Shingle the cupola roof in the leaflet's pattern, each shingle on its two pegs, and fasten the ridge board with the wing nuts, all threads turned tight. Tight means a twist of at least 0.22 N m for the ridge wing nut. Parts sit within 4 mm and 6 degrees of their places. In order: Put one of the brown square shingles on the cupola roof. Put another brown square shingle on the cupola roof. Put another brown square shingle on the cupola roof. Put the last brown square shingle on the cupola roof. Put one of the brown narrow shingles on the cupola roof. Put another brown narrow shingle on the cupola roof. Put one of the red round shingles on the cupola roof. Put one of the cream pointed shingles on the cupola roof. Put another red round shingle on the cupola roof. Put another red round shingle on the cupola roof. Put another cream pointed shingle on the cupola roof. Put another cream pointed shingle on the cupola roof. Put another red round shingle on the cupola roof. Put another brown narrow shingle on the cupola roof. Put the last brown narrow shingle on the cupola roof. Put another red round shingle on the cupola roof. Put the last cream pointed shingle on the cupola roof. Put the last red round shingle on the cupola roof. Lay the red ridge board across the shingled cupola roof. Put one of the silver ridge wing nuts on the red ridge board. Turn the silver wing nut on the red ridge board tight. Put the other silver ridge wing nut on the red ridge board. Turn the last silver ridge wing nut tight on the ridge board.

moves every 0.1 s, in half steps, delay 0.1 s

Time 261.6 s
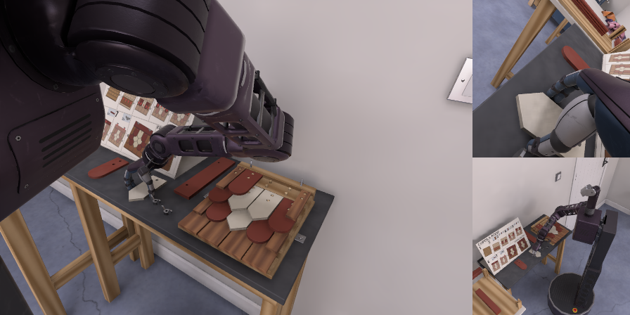C530 R442616399500600500412500548061t513502604i520576605m505576605r492534556l482533550e518551359

Rt500505500i500495500m500495500
hold
R499504498t500505500i500495500
Rt500505500i500495500m500495500
Rm500495500
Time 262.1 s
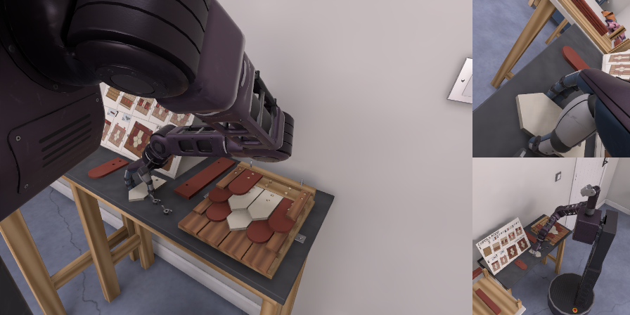C530 R442616399500600500412500548055t512505604i520572605m505573605r492534556l482533550e518551359

Rt501500500i499500500
Rt500504500i499498500m500499500
Rt501509500i499496500m500498500r500500498l500500499
Rt501514500i500494500m500496500l500500498
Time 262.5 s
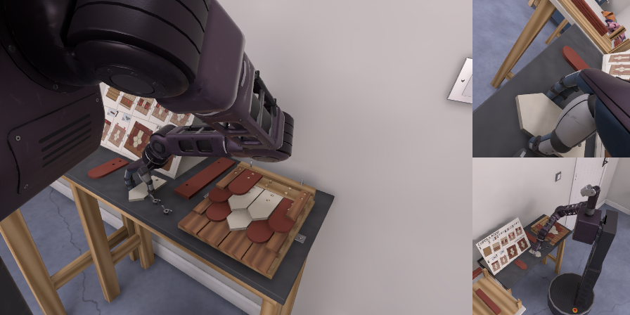C530 R442616399500600500412500548053t512505604i520571605m505571605r492534556l482533550e518551359

Rm500495500r500500497
Rt501513499i500493499m500494499l501500498
R497504500r500500498l501500498
Rt500513499i499493500r500500498
hold
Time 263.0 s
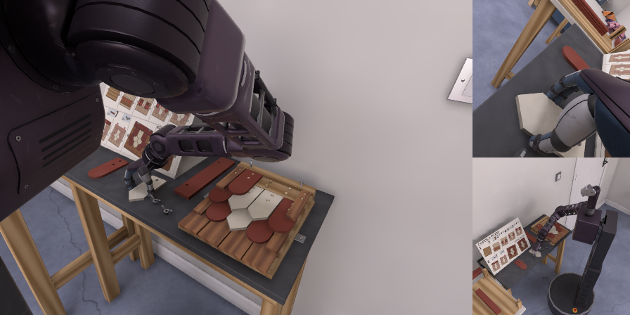C530 R442616399500600500412500548051t513507605i520570605m505570605r492534553l483533547e518551359

R499500498m500495500r500500498l500500498
R500492500
R503476500
R509456498t501513499r500500498l500501498e522474505
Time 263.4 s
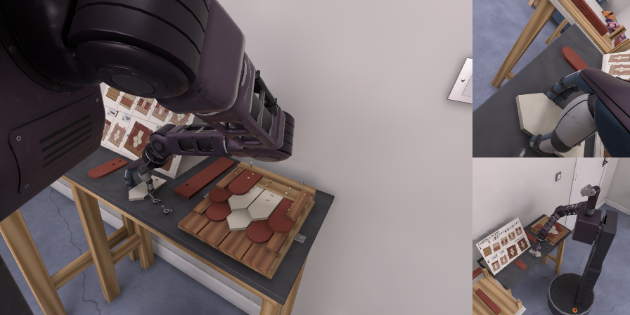C530 R442615399500600500412500548051t512507604i520570606m505570605r492533550l482533545e518551359

R529442495e540462501
R553434493e558452489
R573436492498502501500e569446477
R586444489497502503500r500501499l500501499
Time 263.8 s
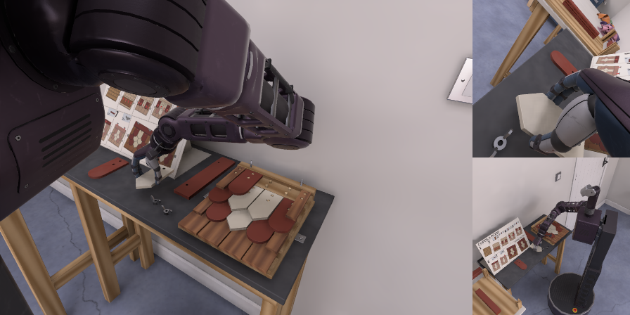C530 R450603398500600500413500549051t512507604i520570606m505571605r492533549l482534543e526544358

R594460488496502501500
R596476489494502502500
R594490488494502502500
R594496488494502502500r500501499
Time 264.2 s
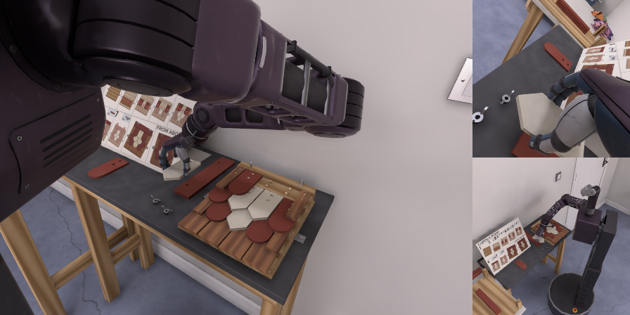C530 R470596396498600497413499550051t512507604i520570606m505571605r492534548l482535543e540534350

R594500488494504502500
R596500489493504503500
R595500490493504503500
R595500490494502502500
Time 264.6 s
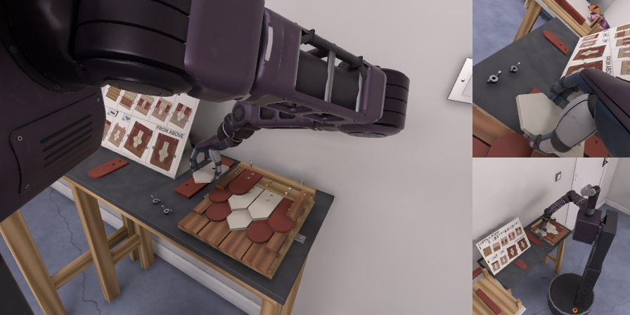C530 R490596393495600493415500552051t512507604i520570606m505571605r492535547l482535542e549528339

R592500490496502501500
R594500488497502503500
R589502489497502503500
R586506489
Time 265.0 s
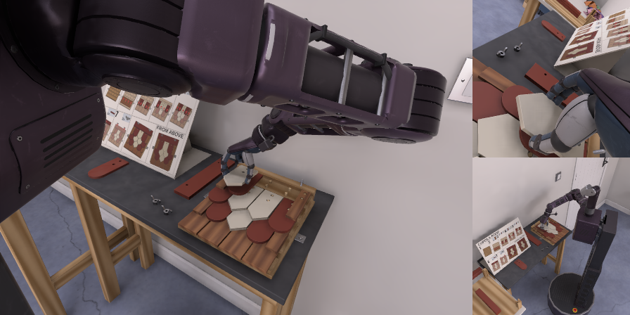C530 R510596391493599490416499554051t512507604i520570606m505571605r492535547l482535542e553525329

R572512490497500500500
R549514494
R527512496e500498500
hold
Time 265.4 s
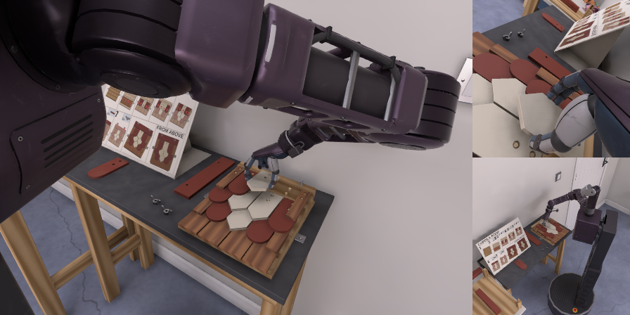C530 R523598389492599489416500554051t512507604i520570606m505571605r492535547l482535542e554525326

R500500500
hold
hold
R497502500506502498500
R496506498512504496500
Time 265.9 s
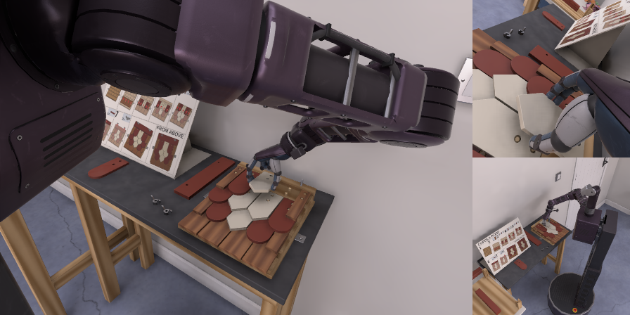C530 R524599389493599488416500554051t512507604i520570606m505571605r492535547l482535542e554525326

R496506498
R497506500504502499500t502513499i500493499m499494499r499501500
R497510500
R497512500
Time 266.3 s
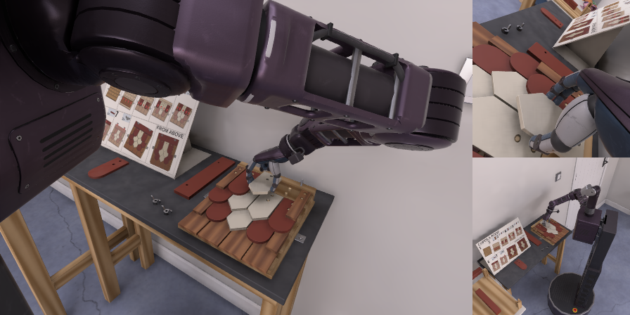C530 R524600389494600494417498556051t512507604i520570606m505571605r492535547l482535542e555525324

R497512500
R497508500
R497506500
hold
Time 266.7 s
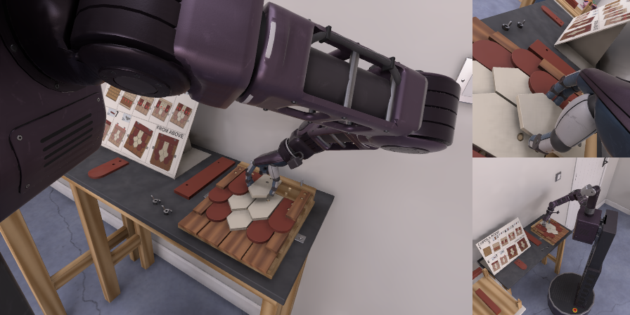C530 R524603389494600494417498556051t513507605i520570605m505570605r491536547l482535542e554526325

R499502498
hold
hold
Rt500506500i500497500m500497500
Rt500499500i500499500m500499500
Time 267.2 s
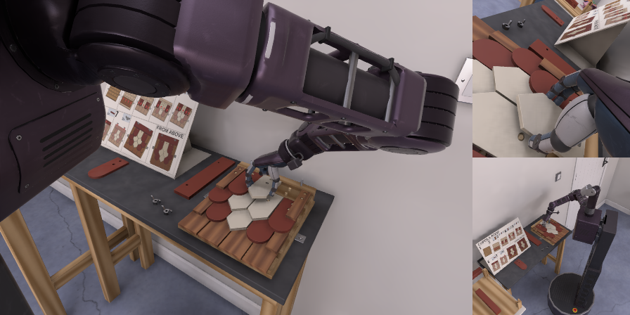C530 R524603389494600495417498556051t513507605i520570605m505570605r491536547l482535542e554526325

Rt500498500i500502500m500502500
Rt500496500i500504500m500504500
Rt500496500i500507500m500506500r500500501l500500501
Ri500505500m500507500r501497503l500499502
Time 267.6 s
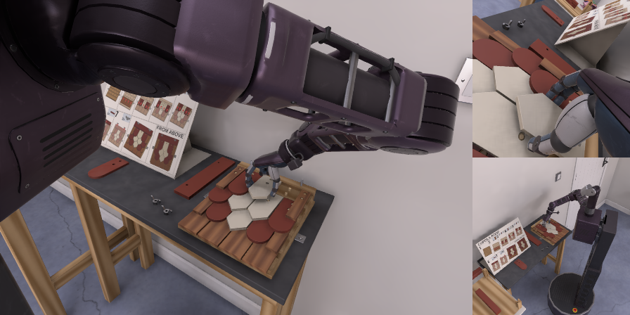C530 R524603389494600495417498556055t513504604i520572605m505571605r491536547l482535542e554526325

Rt500499500m501506501r500498505l501498505
Rm501505501r500499503l500499503
Rr500500502
Rr500500502l500500501
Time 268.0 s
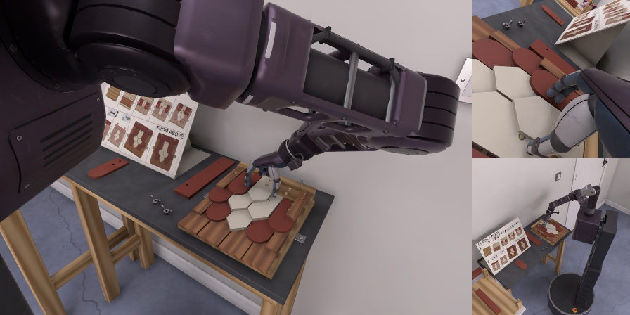C530 R524603389494600495417498556063t512502604i520577605m505578605r492534551l482533546e554526325

R498496501
R498486501r500500502l500500501
R491476502m501500500r500500502l500500501
R481472505m500498500l500500501
R459476510m500497500r500500502l501500501
